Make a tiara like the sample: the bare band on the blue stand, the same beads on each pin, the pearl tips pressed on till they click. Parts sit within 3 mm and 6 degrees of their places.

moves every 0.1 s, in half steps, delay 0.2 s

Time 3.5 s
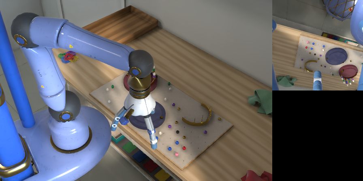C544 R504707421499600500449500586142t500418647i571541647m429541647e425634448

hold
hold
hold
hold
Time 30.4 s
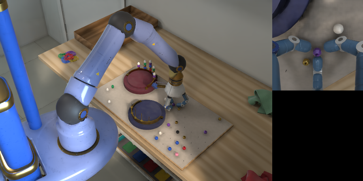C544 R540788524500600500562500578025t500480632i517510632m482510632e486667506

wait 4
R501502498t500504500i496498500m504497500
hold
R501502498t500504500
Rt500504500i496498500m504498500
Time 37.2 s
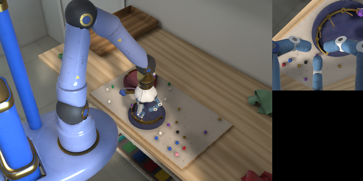C544 R508763489499600501539499592024t500480633i517510632m482510633e459637473

R528558458498486499500
R517542475499490497500
R507522490
R501508496
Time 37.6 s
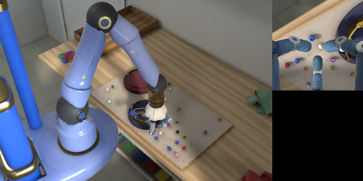C544 R517775476499600500524500597024t500480633i517510632m482510633e474643477

hold
hold
R503516499
R504532498
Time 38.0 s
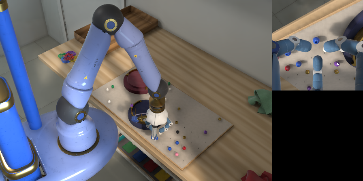C544 R517778475500600500522500598024t500480633i517510632m482510633e477644477

R504534498
R503532499
R500530500
R500526500
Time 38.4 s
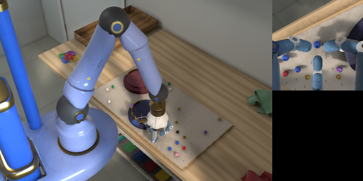C544 R518783474500600500522500597024t500480633i517510632m482510633e482647478

R500514500
Rt500499501
R500506500i501500501
hold
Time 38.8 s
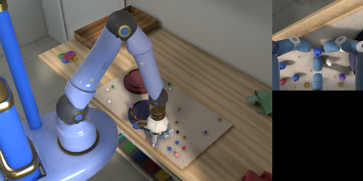C544 R518788474500600500522500598024t500480632i517510632m482511632e487650478

hold
hold
Rt500499502
Ri501501502
hold
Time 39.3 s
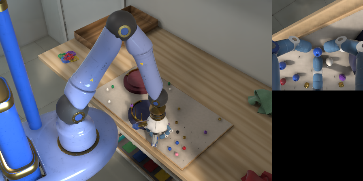C544 R518788474500600500522500598024t500480632i517510632m482510632e487650478

hold
Rt500498502
Ri502501502m499499501
Rm499499502
Rt500498503
R500504500t500502501i498499501m502498501
Rt500504501i496498501m504497501
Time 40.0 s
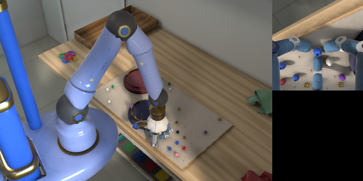C544 R518788474500600500522500598024t500480632i517510632m482510632e487650478

R500502500m504497500
Rt500504500i496497500m505497500
Rt500504500i495497500m505497500
Rt500504500m505498500
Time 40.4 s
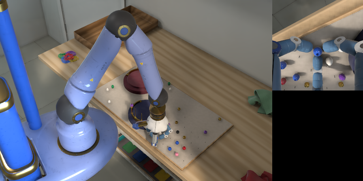C544 R518788474500600500522500598019t500483633i515509633m485509633e487649478

Rt500504500i498499500m505497500
Rt500500499i498499498m502499498
Rt500502497i495497496m505498496
Rt500504496i492496494m507496494
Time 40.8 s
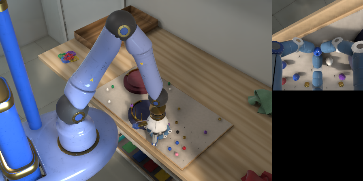C544 R518787474500600500522500598013t500485633i513507633m488507633e487649478

hold
Rt500504498i493496496
R500498500
R500490500
